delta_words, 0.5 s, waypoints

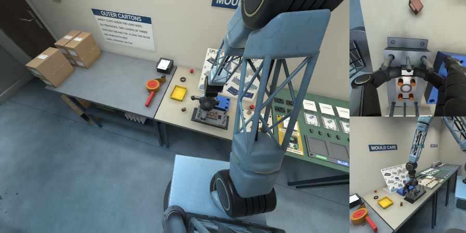R 199 768 495, 2 100 3, 29 -4 96, 24, tips 0 -25 157, 30 98 176, 0 21 160, -30 103 173. Base. Camera 788, 0 86 52, 100 0 0

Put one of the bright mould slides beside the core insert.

R up 10 tipaway 1 tipright 1 open 11t500493500i500510494m500507500r500506496 B500500500
